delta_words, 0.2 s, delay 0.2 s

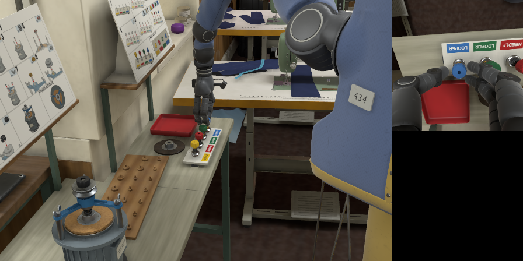R 5 856 1860, 0 100 1, -35 1 -94, 34, tips 0 -29 176, 15 28 178, -15 27 178. Base. Camera 936, -2 44 90, 100 4 0

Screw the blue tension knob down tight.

R left 1 near 1 ccw 47 close 1t500500500i500500500m500500500 B500500500
